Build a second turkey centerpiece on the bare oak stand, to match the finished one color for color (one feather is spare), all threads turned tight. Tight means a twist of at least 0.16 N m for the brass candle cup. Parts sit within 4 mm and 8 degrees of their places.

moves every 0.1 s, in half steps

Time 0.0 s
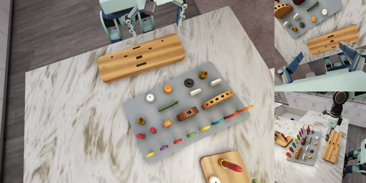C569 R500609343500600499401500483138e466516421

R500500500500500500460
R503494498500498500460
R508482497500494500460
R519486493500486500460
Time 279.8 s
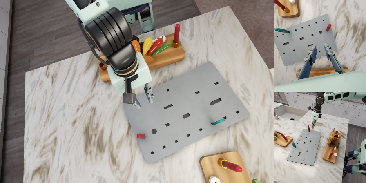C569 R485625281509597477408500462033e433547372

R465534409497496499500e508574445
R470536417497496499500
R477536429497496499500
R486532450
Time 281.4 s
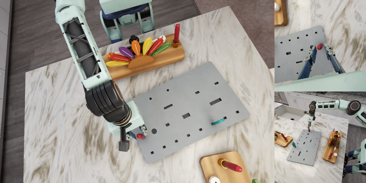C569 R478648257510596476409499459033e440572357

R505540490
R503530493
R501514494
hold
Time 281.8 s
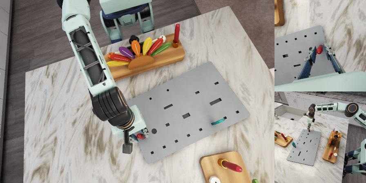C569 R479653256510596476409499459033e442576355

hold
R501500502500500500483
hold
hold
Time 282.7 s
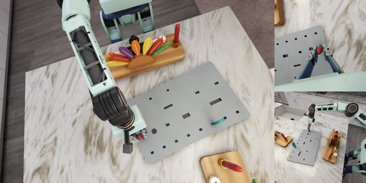C569 R479653256510596476409499459020e442576355

hold
R500500500
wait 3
R500494500
R500486500
R500474500
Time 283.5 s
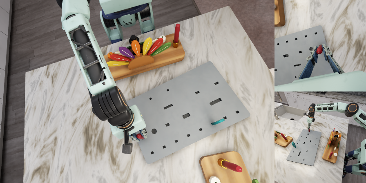C569 R479651256510596476409499459020e442575355

R498466504
R488458519e476468515
R478454540500502500500e451446528
R461456562500504500500e431426545
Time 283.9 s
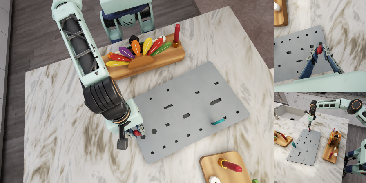C569 R476643260510596475409499459020e437568359

R451460580502506499500e426416560
R445470590e429420568
R444474596503504501500e436424575
R446480595504506500500
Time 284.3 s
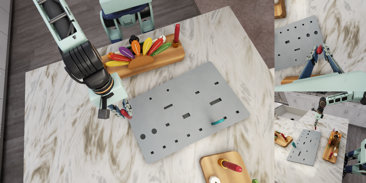C569 R465636279509596474407498463020e421550374

R446482595504506500500
R445482593502506499500
R445482593502506499500e467446587
R445484593504506500500e473454585
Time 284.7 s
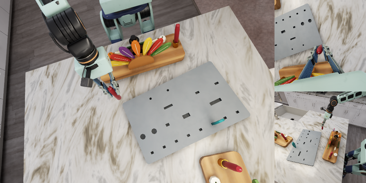C569 R454632299508596474406499467020e414536393

R443484594504504500500e481454592
R445484593502504499500e490458593
R444486596502506499500e497460598
R443490594503506501500e502464598
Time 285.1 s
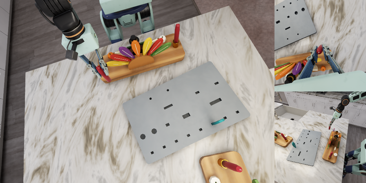C569 R442629320507596474404499471020e411526414

R445494593503504501500
R449502585502504499500
R457508571502504499500
R470516547
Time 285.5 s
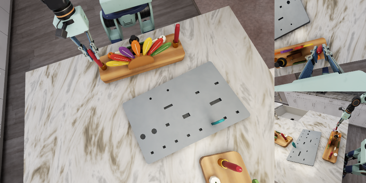C569 R431630338506596474403499474020e413521432

R484520524
R494514509
R498502501500502500500
R500498500
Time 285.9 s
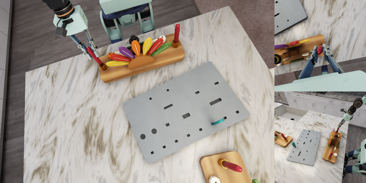C569 R429633342506597475403499475020e413521434

hold
hold
R500504500
R500508500
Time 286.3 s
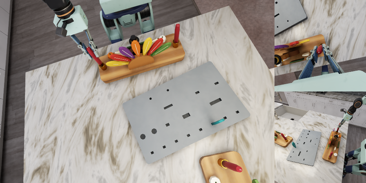C569 R429633342506597475403499475020e413521434

R499512498502500499500
R499512498
R499510498
R500510500
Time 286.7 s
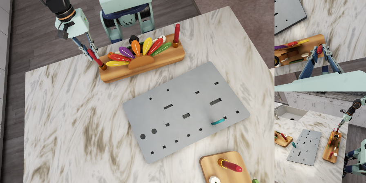C569 R428636341506597476403500475020e412521432

R501510502
R500510500
R500510500
R500510500
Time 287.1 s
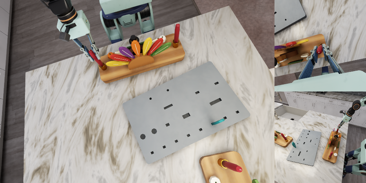C569 R429638341506597476403500475020e412522431

R500512500
R500510500
R500510500
R500510500
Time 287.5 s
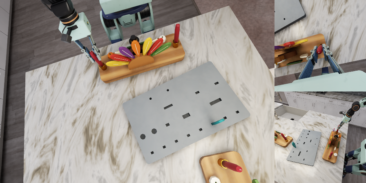C569 R429640341506597475403500475020e411522429

R500512500
R500510500
R500506500
hold
hold
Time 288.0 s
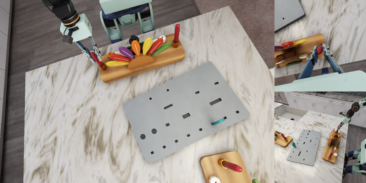C569 R428642341506597475403500475020e411522428

R500500500
hold
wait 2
R500500500500500500510
hold
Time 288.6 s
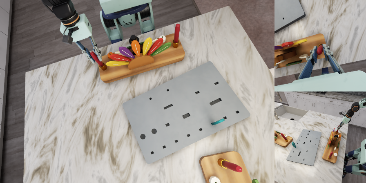C569 R428642341506597475403500475028e411522428

hold
hold
R500494500
R500482500
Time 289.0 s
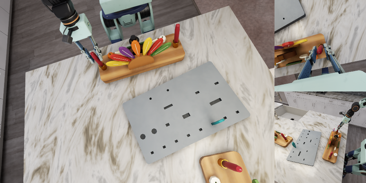C569 R429641341506597475403500475030e411522429

R500466500
R500450500
R500438500
R500432500
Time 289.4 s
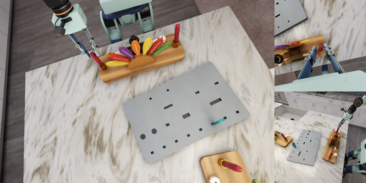C569 R429629341506597475403500476030e414520434

R499430498
R500434500
R500440500
R500456500
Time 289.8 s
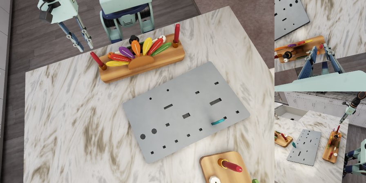C569 R429616341506597475403500475030e416519441

R500474500
R500490500
hold
hold
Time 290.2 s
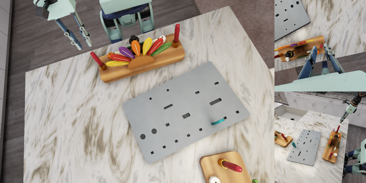C569 R429614341506597476403500475030e416519442

hold
hold
hold
hold
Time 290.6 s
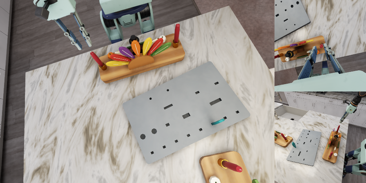C569 R429614341506597476403500475030e416519442

hold
hold
hold
hold
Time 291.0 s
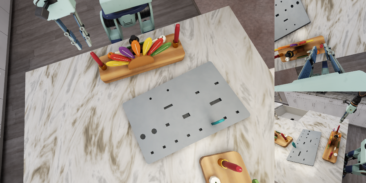C569 R429614341506597476403500475030e416519442

done
